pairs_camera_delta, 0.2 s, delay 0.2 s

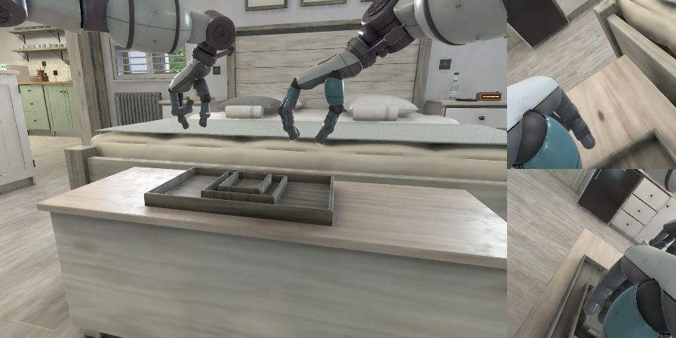R 112 -76 617, -11 95 30, -95 -19 24, 34, tips 21 31 153, 30 85 155, 6 85 154. L -173 -137 855, 12 97 23, 96 -5 -28, 19, tips 22 -30 153, 23 -85 155, 9 -54 92. Camera 280, -1 -97 -25

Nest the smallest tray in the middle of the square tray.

R: position x=+5 y=+17 z=+0 rotation rx=-0.4 ry=-0.1 rz=+0.0 grip=+1 thumb thumb_x=+0 thumb_y=-1 thumb_z=+0 index index_x=+0 index_y=+0 index_z=+0 middle middle_x=+0 middle_y=+0 middle_z=+0 | L: position x=-6 y=+14 z=+5 rotation rx=-0.1 ry=-0.1 rz=+0.1 grip=+1 thumb thumb_x=+0 thumb_y=+0 thumb_z=+0 index index_x=+0 index_y=+0 index_z=+0 middle middle_x=+0 middle_y=+0 middle_z=+0
